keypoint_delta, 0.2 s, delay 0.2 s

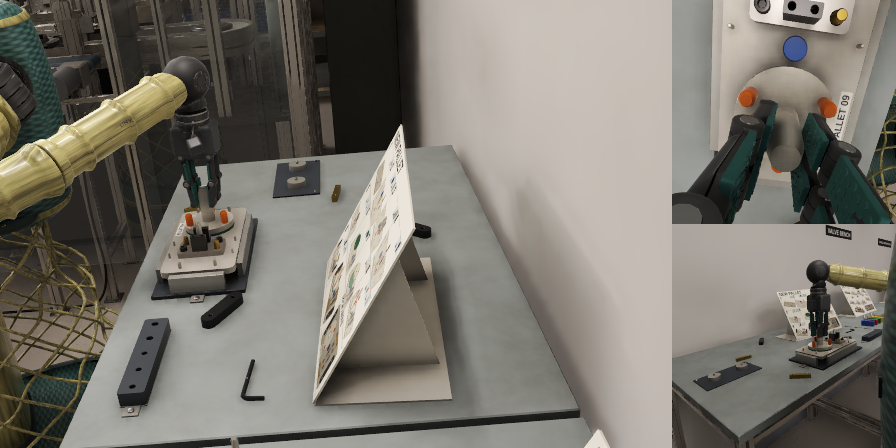R -306 560 1399, 0 100 0, -99 0 13, 24. Base. Camera 672, -3 42 91, 100 8 0

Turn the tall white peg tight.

R500499500478501501525501500 B500500500
